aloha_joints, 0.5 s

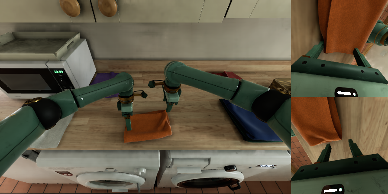R joints 75 24 -81 84 102 -104 -4, 518 -107 1000, 9 1 -100, 99 10 9, 56. L joints 69 16 -81 68 119 -113 4, 460 82 941, -29 -3 -96, -95 -9 30, 93. Torso joints 427. Base. Head 0 46. Camera 120 0 1465, 70 0 -72, 0 -100 0
[1.205, 0.272, -1.411, 1.192, 2.077, -1.973, 0.075, 0.85, 1.311, 0.416, -1.412, 1.464, 1.777, -1.820, -0.069, 0.51, 0.427, 0.000, 0.000, 0.000, 0.001, 0.799]

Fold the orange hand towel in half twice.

[1.207, 0.266, -1.410, 1.179, 2.079, -1.975, 0.069, 0.85, 1.317, 0.441, -1.410, 1.487, 1.789, -1.828, -0.067, 0.51, 0.427, 0.000, 0.000, 0.000, 0.001, 0.800]
